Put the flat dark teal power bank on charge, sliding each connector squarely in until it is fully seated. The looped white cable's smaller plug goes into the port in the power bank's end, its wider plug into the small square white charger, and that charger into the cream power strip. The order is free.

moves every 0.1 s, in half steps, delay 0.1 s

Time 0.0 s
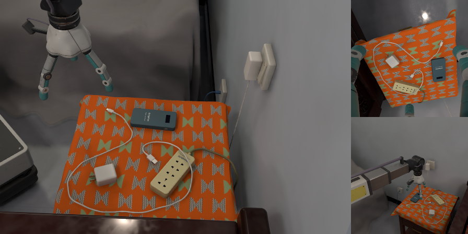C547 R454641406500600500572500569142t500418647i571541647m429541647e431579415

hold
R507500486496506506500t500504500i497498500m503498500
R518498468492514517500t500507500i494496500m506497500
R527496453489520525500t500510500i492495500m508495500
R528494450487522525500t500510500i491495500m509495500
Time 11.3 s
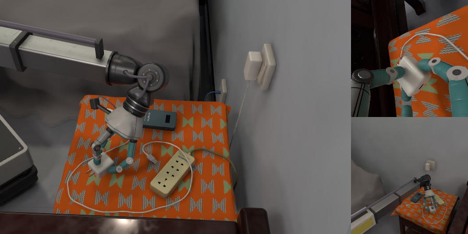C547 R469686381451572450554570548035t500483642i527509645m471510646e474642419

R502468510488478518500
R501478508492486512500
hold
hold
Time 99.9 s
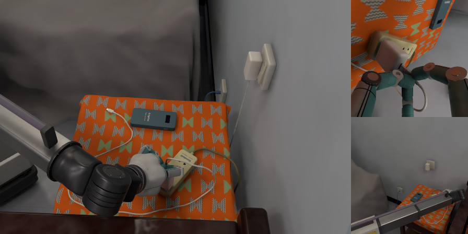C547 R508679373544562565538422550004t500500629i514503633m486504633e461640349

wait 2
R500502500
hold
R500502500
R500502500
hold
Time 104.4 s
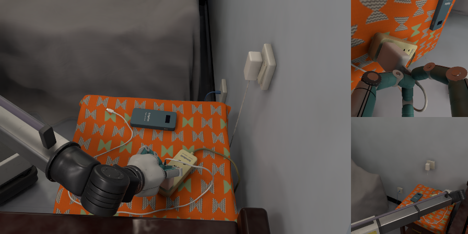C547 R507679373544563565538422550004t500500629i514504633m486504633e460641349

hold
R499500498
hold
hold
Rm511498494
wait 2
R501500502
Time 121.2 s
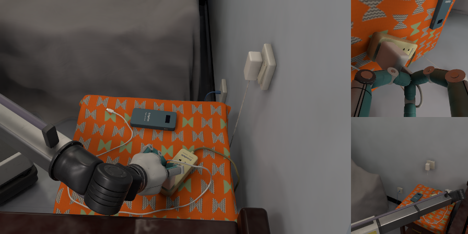C547 R508680374544562565538422550005t500493630i509507632m490507632e461642349

Rt500502500i494494496m508494495
R501506502
Rt500502499i493494495m509494494
Rt500499501i496495498m506495497
hold
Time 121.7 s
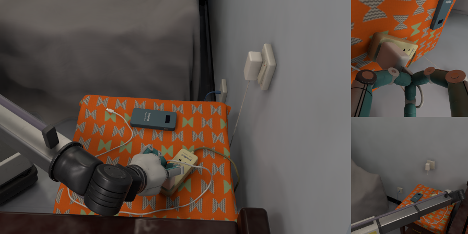C547 R508680374544562565538422550005t500494630i509508632m490507633e461642349

Ri495495497m507495496
R501508502t500501500i495494497
R501508502t500502499i494494496m508494495
R501508502m509493494
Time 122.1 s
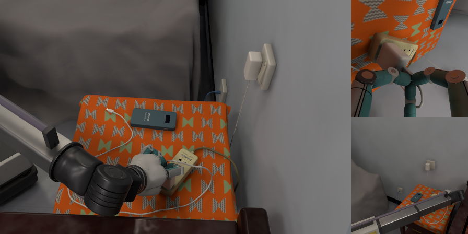C547 R508681374544562565538422549005t500493630i509508632m490507633e461642349

R501508502t500502498i493493495
Rt500501499i494494496m508494495
Ri495494497m507494496
Ri494494497m508494495
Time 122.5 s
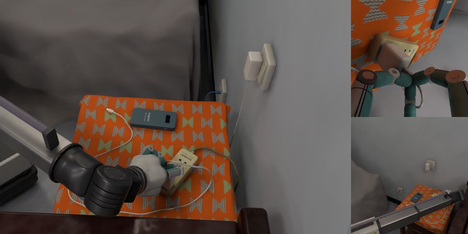C547 R508681374544562565537421549004t500495629i509508631m489507633e461643349

Ri494493496m509493494
R502502499500500500500t500501500i493493496m510493494
Ri492493495m510493493
Rt500501499i492493494m511493492
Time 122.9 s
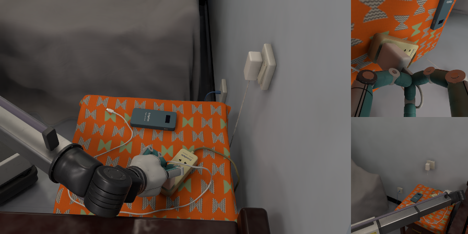C547 R508681374544561565537421549003t500495629i509507631m490507633e461643349

Rt500502499i491493494m512493492
Ri490492493m512492491
R500504500t500502499
R500506500
R502508499
R502510499
hold
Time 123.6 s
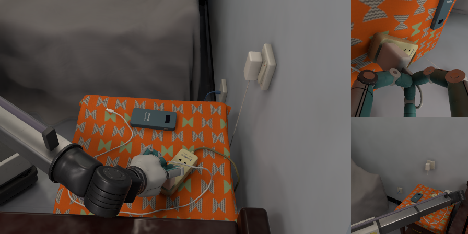C547 R508681374545561565537421549003t500496629i509507631m490507633e461643349

R502502499500500500500
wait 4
R502502499500500500500
hold
hold
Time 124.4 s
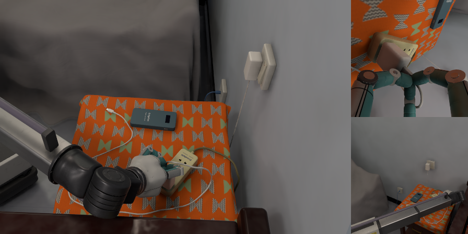C547 R508681374545560566536420549002t500496629i509507631m490506633e461644349

hold
Rt500501499i491493494m511493492
Rt500495501i497497497m505497495
Rt500485505i507503500m494503499
Rt500481505i512506502m489507500
Rt500484503i514506502m487507501
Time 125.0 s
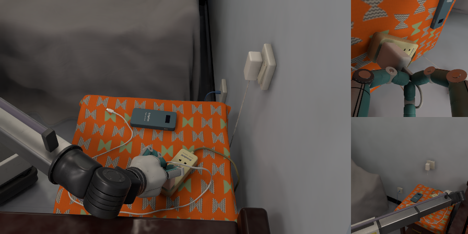C547 R508681374545561565536421549011t500486631i511508630m488507631e461644349

Rt500491501i511505502m492505501
Ri504502501
Rt500496501
hold
hold
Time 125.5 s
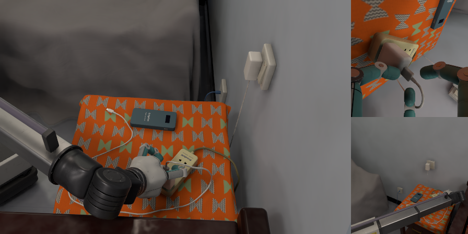C547 R508681374545561565536421549035t500475632i523513633m478513632e461644349

Ri499500500
hold
Rt500499501
R500498500t500500501
R500490500e500492500
R500482500t500500501e500482500
R500480500t500501500e501480502
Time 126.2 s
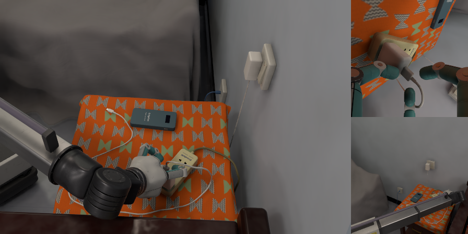C547 R509681374545561566536420549035t500474633i522513633m478513632e461643349

hold
R500498500
hold
hold
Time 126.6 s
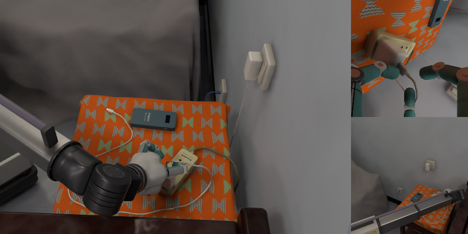C547 R509678374545561565536421549035t500474633i522513633m478513632e461641349

R489500485
R479500472
R482500475
hold
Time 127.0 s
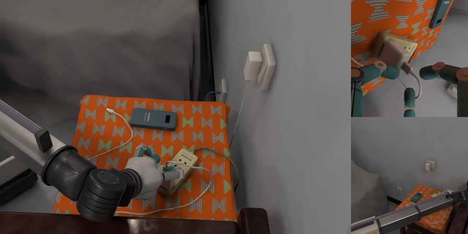C547 R506678370545561565536421549035t500474633i522513633m478513632e459641346

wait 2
R500500500
hold
R500492500e500494500
R500480500e500482500
R500466500e500468500
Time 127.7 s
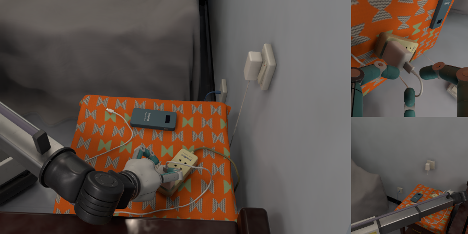C547 R506678370545561565536421549035t500474633i522513633m478513632e458640345

R500456500e499460498
R500446500e498454496
R500440500e496454495
R500444500e498454496
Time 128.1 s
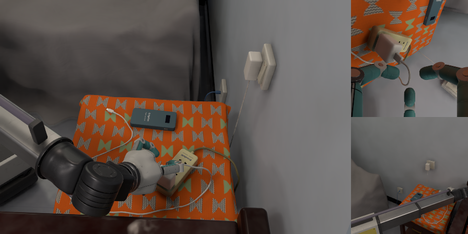C547 R506669370545560566536420548035t500474633i522513633m478513632e458632345

R500446500e499454498
R500450500e500454500
R500448500e500454500
R500448500e500454500
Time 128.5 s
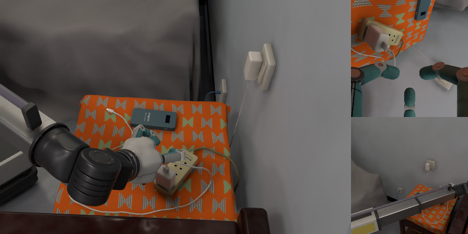C547 R506659370546559566535419548035t500474633i522513633m478513632e458622345

R500448500e500454500
R500446500e499454498
R500448500e500454500
R500452500e500454500
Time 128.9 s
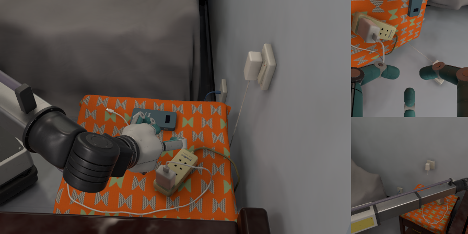C547 R506648370546559566535419547035t500474633i522513633m478513632e458612345

R500462500e502454504
R500474500e502470504
hold
R500500500
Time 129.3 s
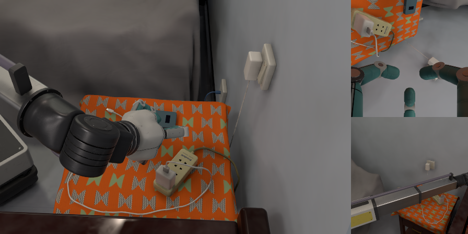C547 R506641370545561565536421549035t500474633i522513633m478513632e458603345

hold
hold
hold
Rt500497503i503501503m497501504
Rt500484511i516509512m485509513
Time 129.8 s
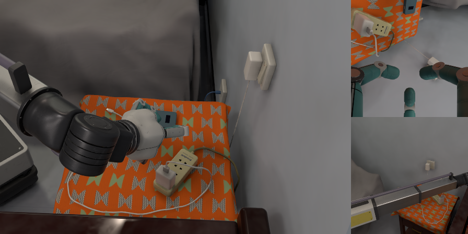C547 R506641370545561565536421549035t500474633i522513633m478513632e458603345

Rt500463516i534519516m467519516
Rt500453510i539522510m461522510
Ri533519502m467519502
Rt500478497i519511497m480511497
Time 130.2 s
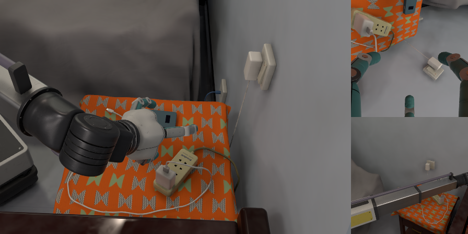C547 R506641370545561565536421549117t500432649i557533649m443533649e458603345

hold
Rt500495499
Ri502501500
R501500502t500502500i499499500m501500500
R507514525494502505500t500509500i495497500m504498500
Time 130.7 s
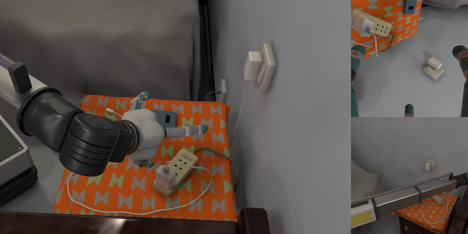C547 R506641370545561565536421549142t500418646i571541646m429541646e458603345

R515532557484502514500t500512500i492496500m507496500
R519542581477504517500t500511500i491495500m509495500
R519544586475504518500t500508500i491495500m509495500
R517542587472504517500t500506500i491495500m509495500
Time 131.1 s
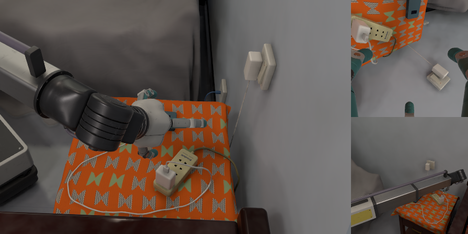C547 R508646380541570559543428555128t500430647i563536647m437537647e462603358

R516540585469504514500t500504500i491495500m509495500
R512536586467504510500t500505500i490494500m510494500
R510532585467504508500t500506500i491495500m509495500
R509528584468504506500t500507500i496497500m504497500
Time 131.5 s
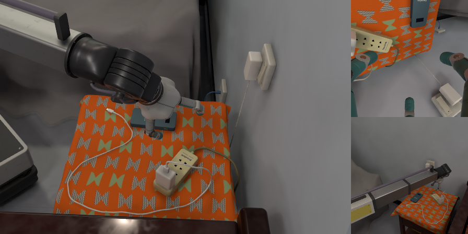C547 R511655397535584541551446567106t500437647i552530647m448530647e467603384

R508522582467504504500t500507500i497498500m503498500
R507516580466504502500t500501500i493496500m507496500
R507508578466502498500t500496500i499500500m501500500
R505502579467500495500t500499500m501500500
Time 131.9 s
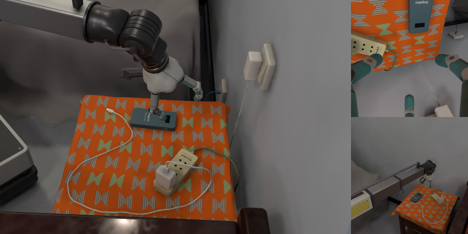C547 R513660414533593518554466576092t500444647i546526647m454526647e469603411

R504498577468500492500t500504500m498501500
R503496556478500495500t500512500i488493499m512493499
R501498526490500498500t500501500i501500500m499500500
R500500504497500499500t500501500i502501500m498501500
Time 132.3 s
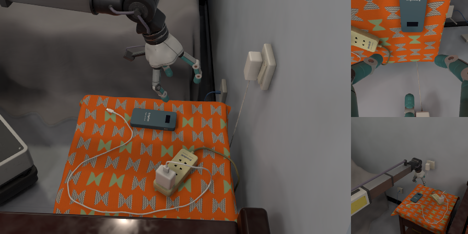C547 R514660429537593498553480582087t500447647i544525647m457525647e466603434

R500500500
Rm497502500
R499506498
R500518500e500518500
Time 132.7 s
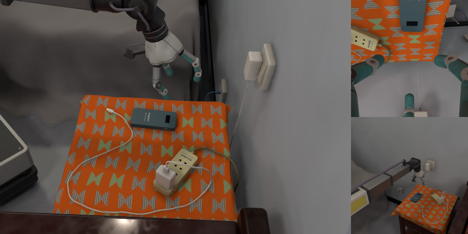C547 R514660429537593497553481582089t500447647i545526647m455526647e466603435

R500534500e502534499
R500550500e504542500
R500560500e508546499
R500560500e508546499
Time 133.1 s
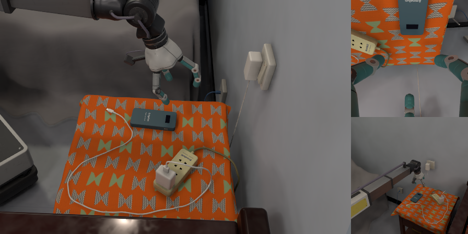C547 R514666429537593497553481582089t500447647i545526647m454526647e466609435

R500556500e503546501
R500554500e500546500
R500554500e500546500
R500550500e498546501
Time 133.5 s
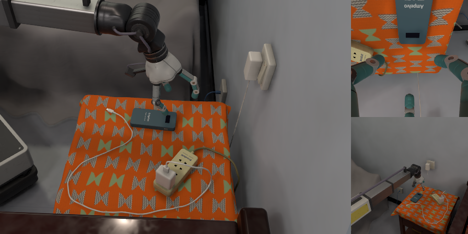C547 R514677429536593497554482582089t500447647i545526647m454526647e467619435

R500536500e494538501
hold
hold
hold
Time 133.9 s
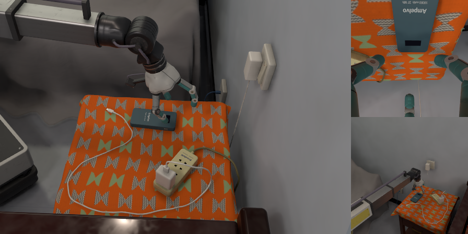C547 R514684429537593497553481582089t500447647i545526647m454526647e466627435

hold
R501500502
R510500507
R519500513
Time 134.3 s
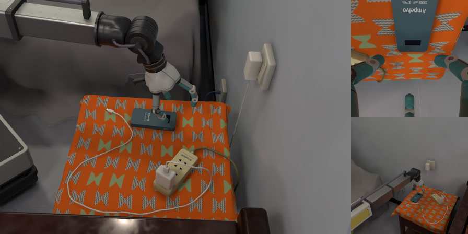C547 R514684429537593497553481582089t500447647i545526647m454526647e466627435

R516502511
hold
hold
hold
hold
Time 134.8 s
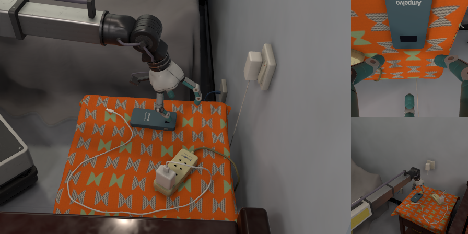C547 R516684431537593497553481582089t500447647i545526647m454526647e469627437

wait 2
R500502500
R500504500
R500504500
R500504500
R500506500
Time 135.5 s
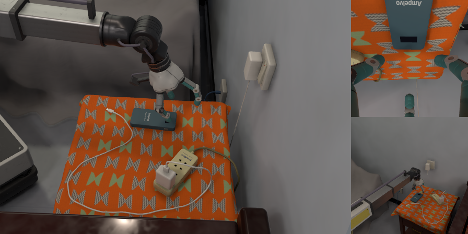C547 R516685431537593497553481582089t500447647i545526647m454526647e469628437

R500508500
R500508500
R500508500
R500508500
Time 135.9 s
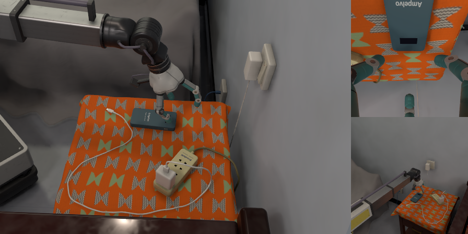C547 R516686431537593497553481582089t500447647i545526647m454526647e469629437

R500510500
R500510500
R500510500
R500510500
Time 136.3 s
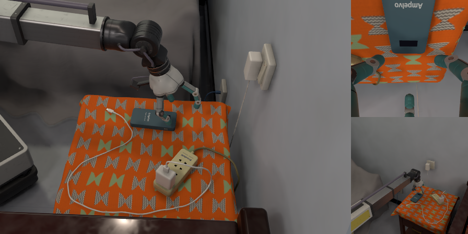C547 R516688431537593497553481582089t500447647i545526647m454526647e469631437

R500510500
R500510500
R500510500
R500512500
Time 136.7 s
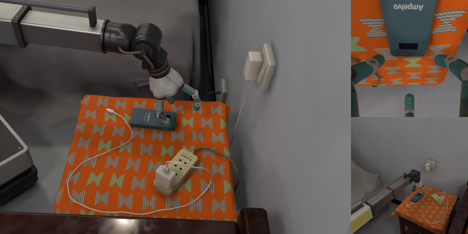C547 R516690431537593497553481582089t500447647i545526647m454526647e469633437

R500510500
R499510498
R499510498
R500510500
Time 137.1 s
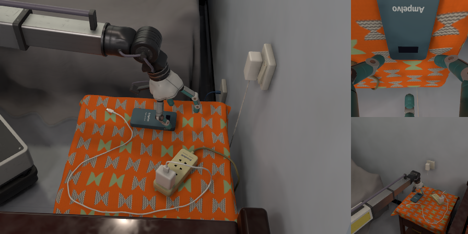C547 R516693431537593497553481582089t500447647i545526647m454526647e469636437

R498510501
R498508501
R500508500
R502506499
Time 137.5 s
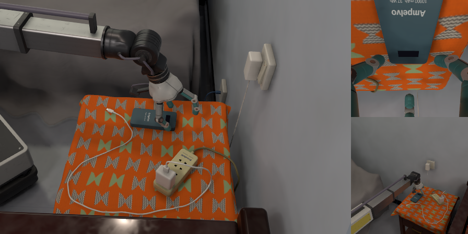C547 R516695431537593497553481582089t500447647i545526647m454526647e468638437

R500508500
R500506500
R500506500
R500504500
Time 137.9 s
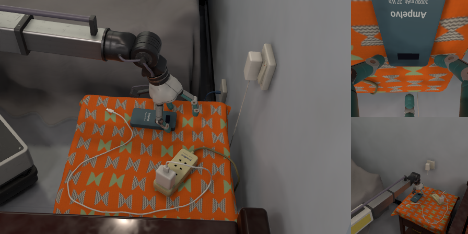C547 R516696431537593497553481582089t500447647i545526647m454526647e469639437

hold
R500502500
hold
hold
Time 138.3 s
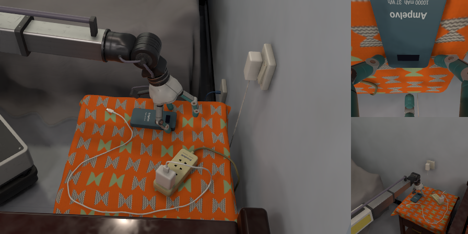C547 R516697431537593497553481582089t500447647i545526647m454526647e469640437

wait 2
R500502500
R500504500
R500506500
R500506500
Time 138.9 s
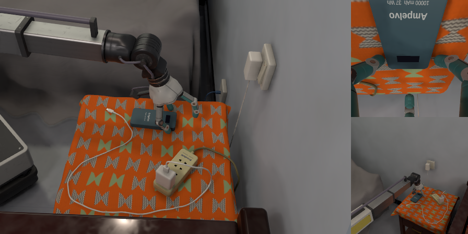C547 R516698431537593497553481582089t500447647i545526647m454526647e469640437

R500506500
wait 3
Rt500502500i498499500m502499500
Rt500506500i495497500m505497500
Rt500509500i492495500m508495500
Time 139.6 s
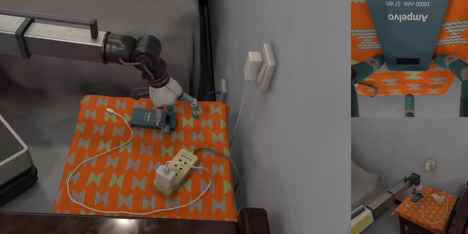C547 R516699431537593497553481582089t500448647i545526647m454526647e469642437

Rt500510500i491495500m509494500
Rt500504499i495497499m505497499
Rt500509498i488493498m510494498
Rt500515496i481488495m516491495
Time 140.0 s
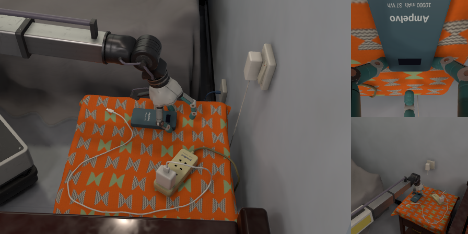C547 R516699431537593497553481582073t500455647i539523647m463521646e469642437

Rt500517496i479486494m517490495
Rt500520495i478483493m515492495
Rt500519496i481480494m508495498
Rt500517497i486480495m502499501
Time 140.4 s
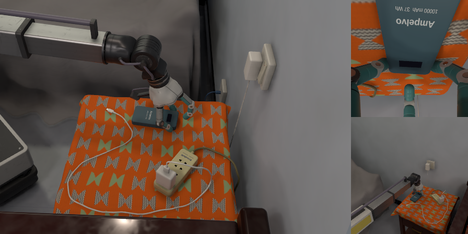C547 R517699431537593497553481583056t500457646i533526646m480511641e469642437

Rt500512498i493481497m494503503
Rt500509499i496483498m490506504
Rt500507499i498486499m489507503
Rt500506499i498490499m491506502
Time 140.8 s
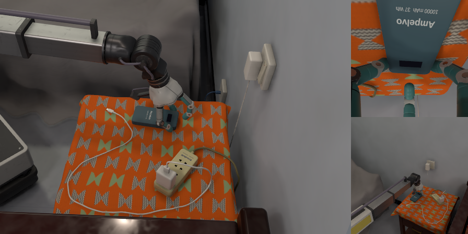C547 R517699431537593497553481582058t500457647i534525647m478512643e469642437

Ri496490498m495503501
Rt500511498i490487497m502499499
Rt500513498i487485496m507496498
Ri487485496
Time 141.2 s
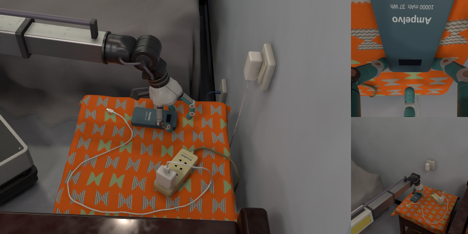C547 R517699431537593497553481582065t500456647i537524647m471517645e469642437

hold
Ri487484496m501499500
hold
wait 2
R499490498e501490502
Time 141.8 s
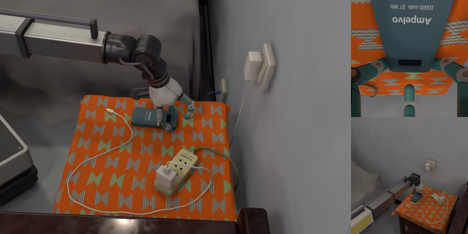C547 R517699431537593497553481582060t500457647i537524647m477513644e469642437

R499476498e501476502
R500460500e498462501
R498448501i488484496e496456502
R498438501e490454502
